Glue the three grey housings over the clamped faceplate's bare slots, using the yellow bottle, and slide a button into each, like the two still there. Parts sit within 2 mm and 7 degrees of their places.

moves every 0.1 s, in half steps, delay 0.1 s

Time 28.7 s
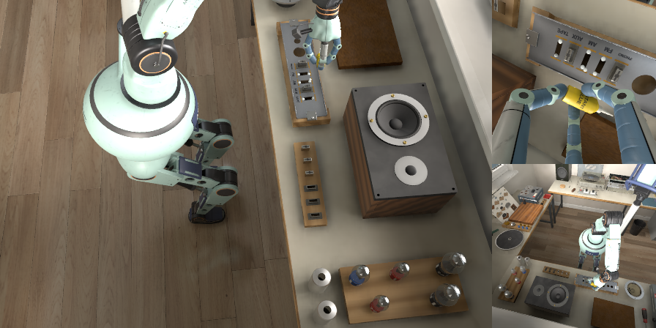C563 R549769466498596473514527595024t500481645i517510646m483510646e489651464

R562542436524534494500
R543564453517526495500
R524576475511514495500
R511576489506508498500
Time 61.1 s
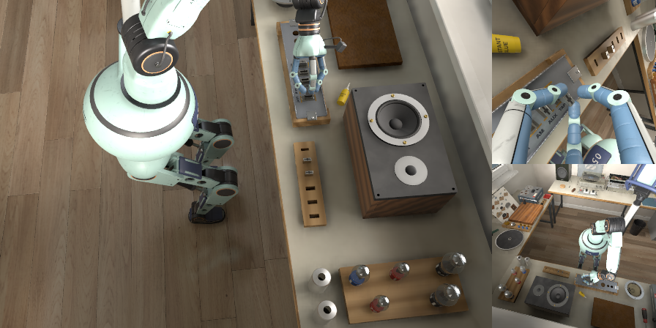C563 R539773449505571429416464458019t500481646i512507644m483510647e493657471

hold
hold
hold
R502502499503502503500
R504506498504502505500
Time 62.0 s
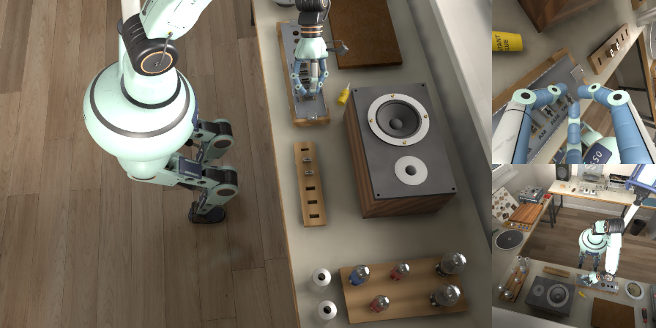C563 R539775448502573432417463458019t500481646i512507644m483510647e494658471

R500506500
R500508500
R500510500
R500512500
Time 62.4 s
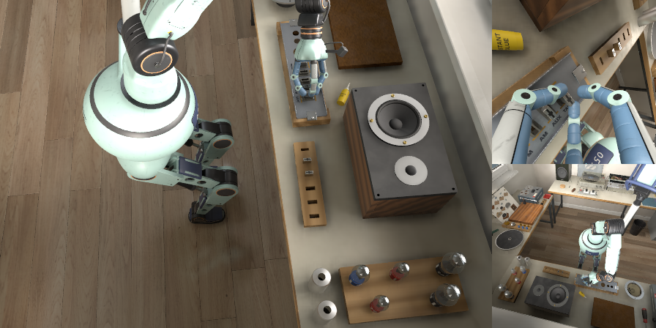C563 R539777449502573432417463458019t500481646i512507644m483510647e495658471

R500512500
R500510500
R500510500
R500510500
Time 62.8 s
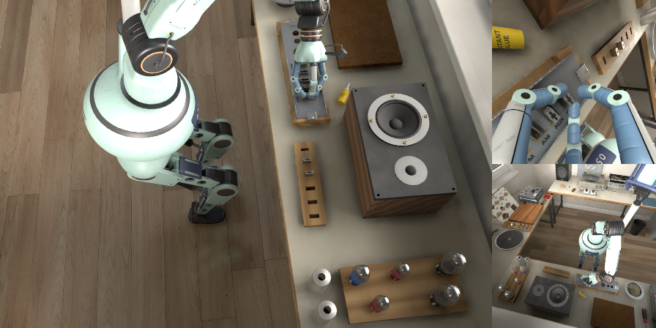C563 R539779449502573432417463458019t500481646i512507644m483510647e497660472

hold
hold
hold
hold
Rt500503499m504494497
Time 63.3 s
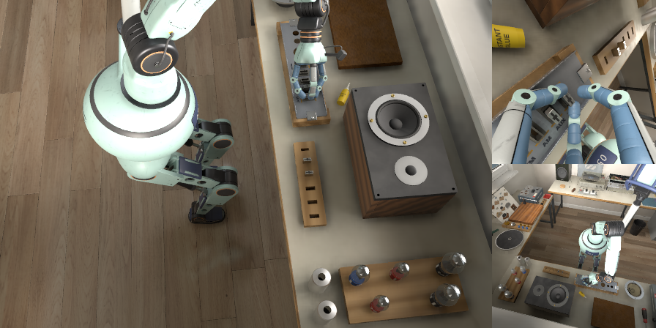C563 R539780449502573432417463458019t500481646i512507644m483510647e497661472

hold
hold
hold
R500498500t500501500m502497499
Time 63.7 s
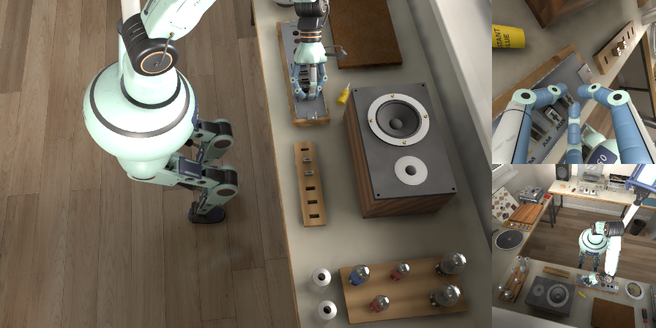C563 R539780449502573432417463458019t500481646i512507644m483510647e497661472

Rt500501500m500499500
R500498500t500498500i502501500m498501500
Rt500496499i504502500m496502500
Rt500495499i505503500
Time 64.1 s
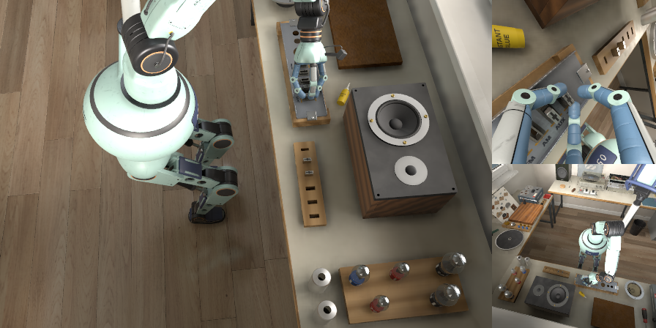C563 R539780449502573432417463458021t500480647i512507644m482511647e497660472

Rt500497500i505503501m497502500
R500498500i505503501m498501500
R499482498i504502502
R499464494t500499500i503502501
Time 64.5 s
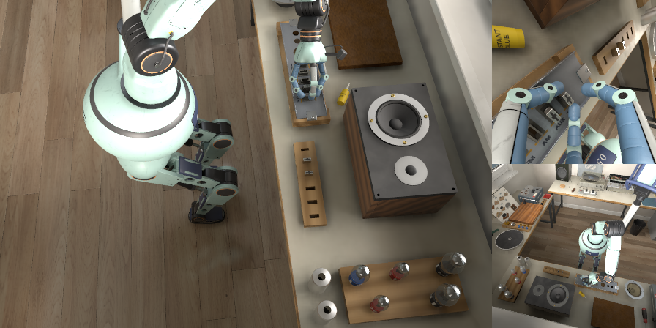C563 R539779449502573432417463458030t500476646i518510645m479513647e497660472

R501460476499500498500i502501501
R500466450
R499476418497500499500i501501500
R499486392
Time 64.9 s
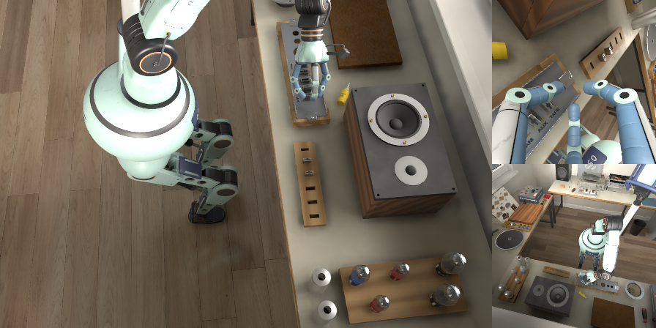C563 R539771441503573431417464458033t500475646i521512646m479513647e492655468

R497494377497500499500
R498500373497500497500
R498512383
R499520396498500496500
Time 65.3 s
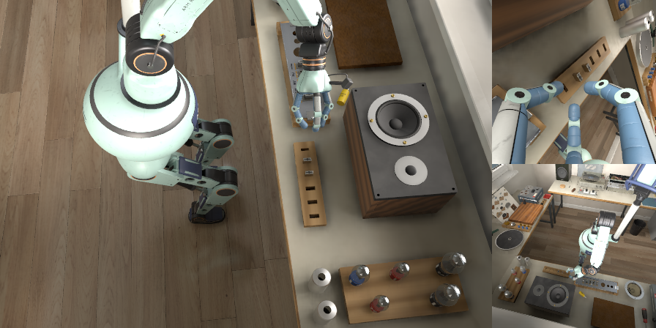C563 R539770414503571430416464459034t500475646i521512646m479513647e491652457

R498528429
R499530461
R501520487
R501508497
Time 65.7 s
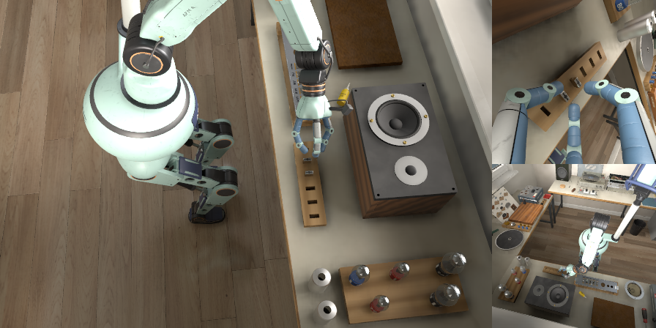C563 R538776401504571430416465459034t500475646i521512646m479513647e495655449

hold
hold
R492512492
R484522487
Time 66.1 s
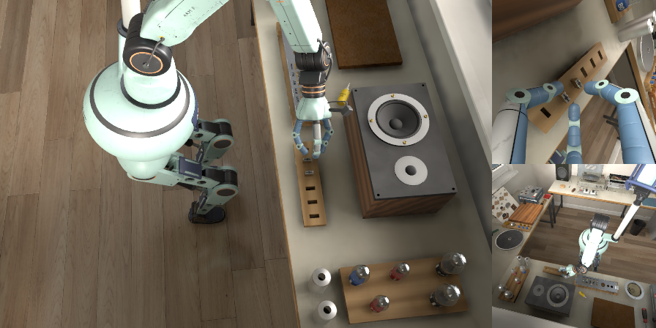C563 R538777401504571430416465459034t500475646i521512646m479513647e496656449

R484526487
R489524489
R493524494
R497522499
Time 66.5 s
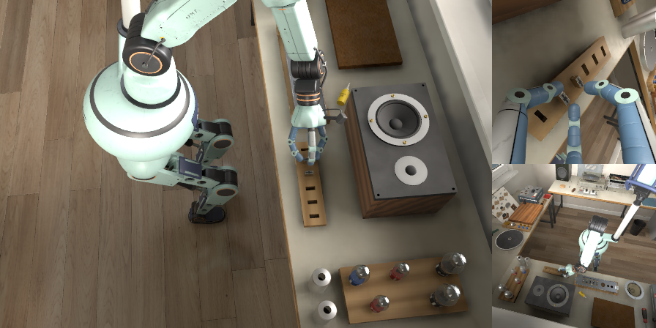C563 R535782398504571430416465459034t500475646i521512646m479513647e498658448

R500514500
hold
hold
Rt500504500i497498500m505497499
hold
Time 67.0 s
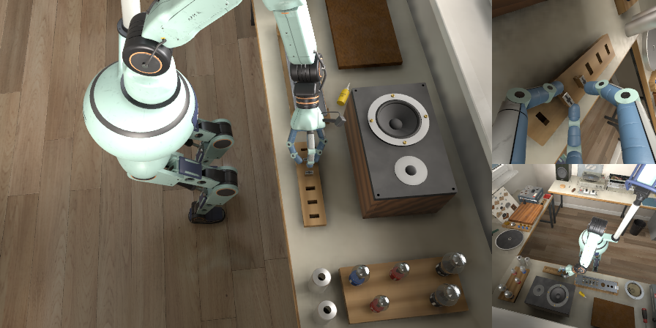C563 R535784398504571430416465459034t500475646i521512646m479513647e500660447

Rt500504501m505497500
R498500501t500502500m500499500
Rt500503499i496498499m504497499
Rt500503498i496497498
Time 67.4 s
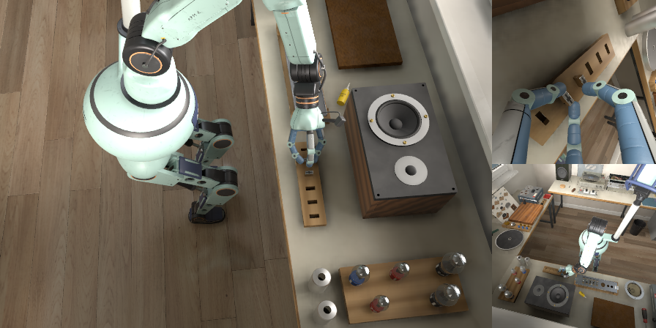C563 R535784398504571430416465459026t500479647i518511646m482511647e500660447

Rt500504499i496497499m506497498
R501502502i497498499m504497498
hold
Rm503496498
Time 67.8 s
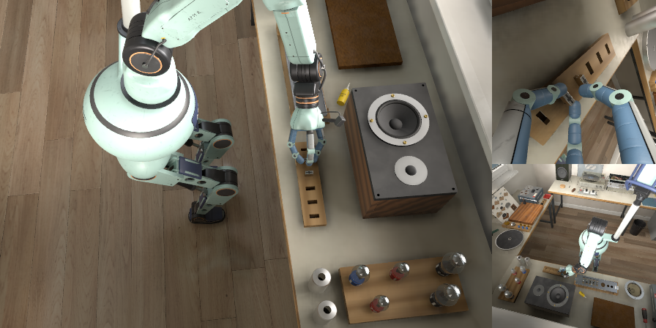C563 R535785398504571430416465459020t500480647i514508645m485511646e500660447

hold
hold
R500478500
R501456502
R500436511
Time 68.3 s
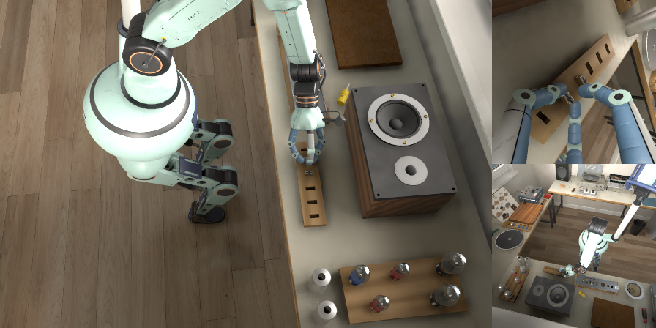C563 R535783398504571430416465459020t500480647i514508645m485510646e499659448

R501426523
R504432544
R504446566
R504460592498500501500
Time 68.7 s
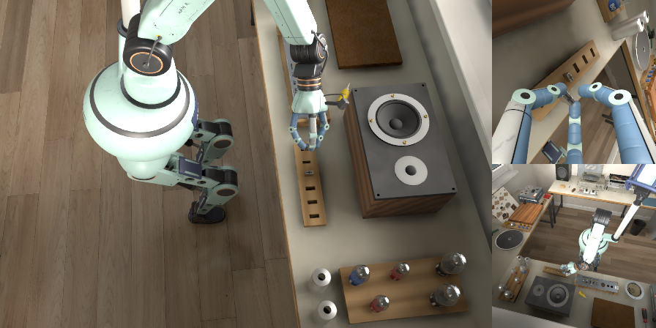C563 R535769404505571430416465459020t500480647i514508645m485510646e488650451

R504474611t500503498m502495498
R505486622
R505496624500498500500
R506504626
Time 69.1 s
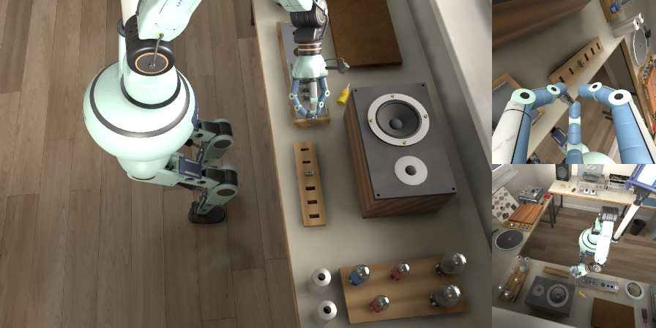C563 R536762423505570429416465459020t500480646i514508645m485510646e484648459

R505510624
R504518616
R505528602
R503538573
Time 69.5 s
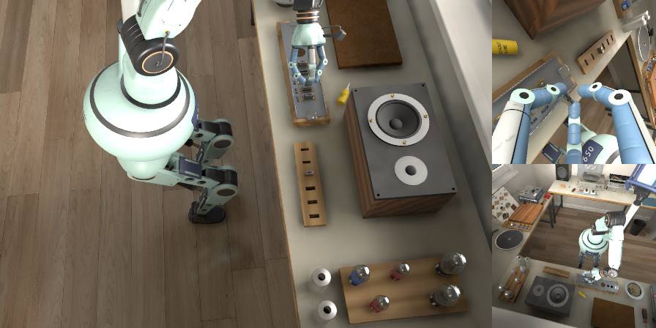C563 R537764453506570429416465458020t500480646i514508645m484510646e487652471

R502542540
R501536517
R500528504
R500516500
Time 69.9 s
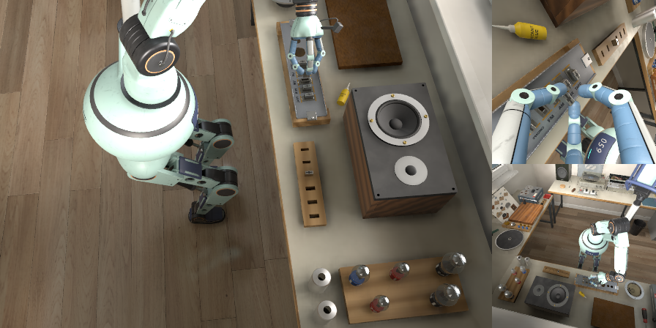C563 R537771464505570429416464459020t500480646i514508645m484510646e492658478

hold
R500500500500498500500
hold
hold
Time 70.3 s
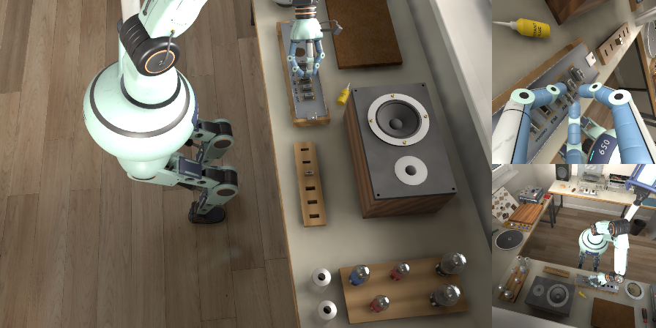C563 R537774464506570429416465458020t500480646i514508645m484510646e493659479

hold
R499502498503502501500
R498504496504504500500
R498504496503504501500
R500504500
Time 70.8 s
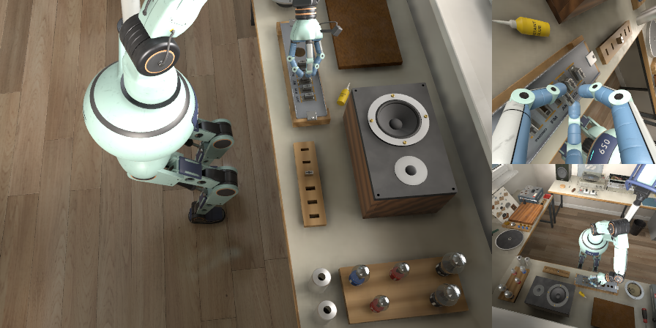C563 R537774463505572430416465458020t500480646i514508645m484510646e493659478

R501506502
R500506500
R499508498
R500510500
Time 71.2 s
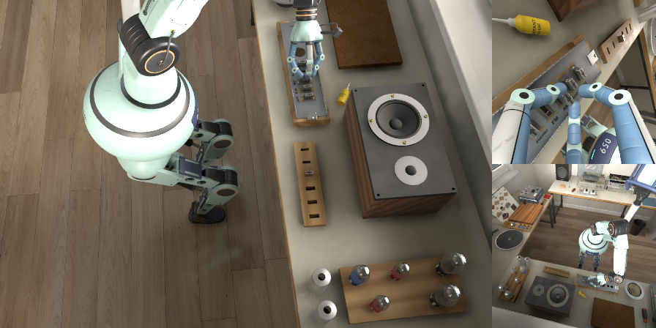C563 R537775463504572430416465459020t500480646i514508645m484510646e494660478

R500510500
R500510500
R500512500
R500512500
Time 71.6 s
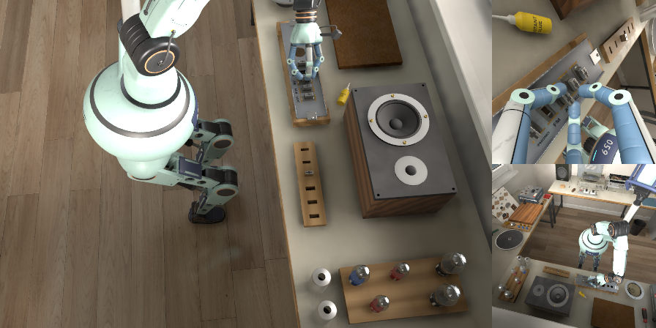C563 R537777463504572430416465459020t500480646i514508645m484510646e495661479

R500512500
R500510500
R500506500
R500500500
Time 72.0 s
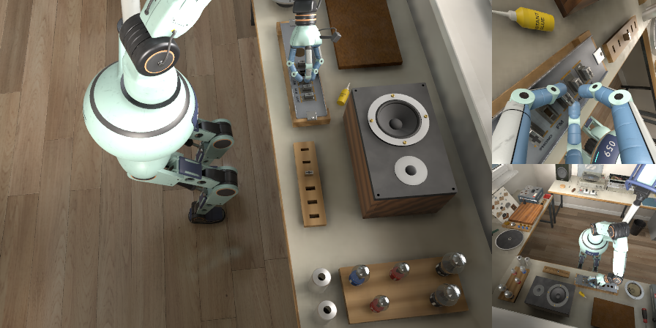C563 R537780463504572430416465459020t500480646i514508645m485510646e496663480

hold
hold
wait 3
R500498500m501496499
R500496500t500501500m500498500
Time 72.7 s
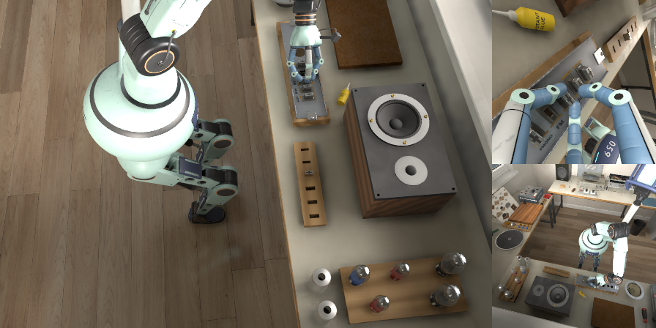C563 R537780463504572431416465459020t500480646i514508645m485510646e496662480

Rt500499500i501500500m500501500
Rt500497500i503502500m498502500
Rt500497499
Rt500497500i503502500m498501500
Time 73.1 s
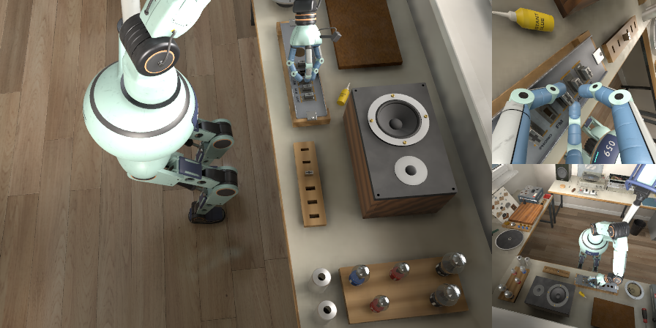C563 R537779463504572431416465459023t500478646i514508645m483511646e496662480

Rt500499500i503502501m497501500
R500498500t500499500i504502501
R499482498t500499501i504502502m497500501
R499466494i503502501
